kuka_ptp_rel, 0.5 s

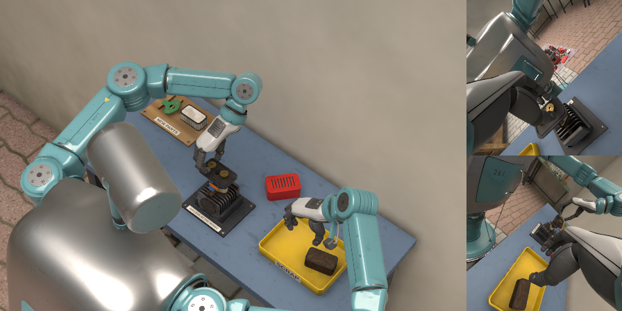R joints 116 66 -89 110 127 -74 -47, 439 -228 182, 0 0 -100, -1 100 0, 53, tips 15 13 125, 21 81 125, 4 80 126. L joints 115 12 -93 71 134 -114 -118, 455 75 176, -1 -1 -100, 100 -9 -1, 26, tips 15 -26 125, 22 -67 125, 4 -68 125. Torso joints 209. Base. Camera -411 -739 1680, 47 41 -78, 66 -75 1

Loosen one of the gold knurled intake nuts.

R: PTP_REL {A1 0.16, A2 -0.07, A3 0.09, A4 -0.07, A5 0.07, A6 -0.14, A7 0.10}
R: GRIP(53.2)
L: PTP_REL {A1 10.98, A2 -8.21, A3 -15.27, A4 5.24, A5 -5.27, A6 -0.21, A7 -40.98}
L: GRIP(11.5)
L: SET_thumb({thumb_x 0.1, thumb_y -7.0, thumb_z -0.3})
L: SET_index({index_x 0.0, index_y 6.8, index_z 0.1})
L: SET_middle({middle_x 0.0, middle_y 8.2, middle_z 0.1})
SET_torso({t1 -1.2})
